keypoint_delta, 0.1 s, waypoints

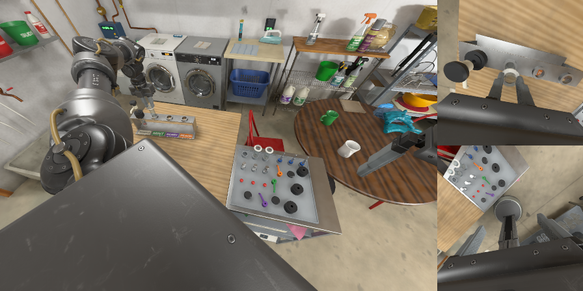R 303 229 81, 0 100 0, 75 0 -67, 110. L -395 524 686, 0 100 0, 99 0 -10, 26. Base. Head 42 53. Camera 1588, 0 80 60, 100 0 0

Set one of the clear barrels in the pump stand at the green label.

R500500501 L500550500494499501506499500 B500500500 E498500
